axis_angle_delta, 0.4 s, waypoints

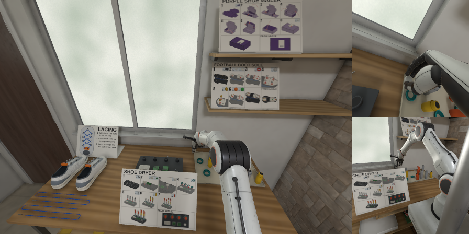R 867 77 122, 10 15 -98, 98 -21 7, 22, tips 22 45 177, 33 86 178, 9 90 179, -14 58 82, -30 58 74. Base. Camera 34 164 853, 88 7 -46, 8 -100 0

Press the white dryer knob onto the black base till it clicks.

position: -5.4 4.4 1.7; rotation: 0.00 0.08 1.00 15.5; gripper: 0.7; thumb: 0.1 1.9 -0.5; index: -0.1 -0.7 -0.2; middle: 0.0 -1.0 -0.4; ring: -0.1 0.2 -0.3; little: 0.0 0.2 -0.2
base: 0.0 0.0 0.0
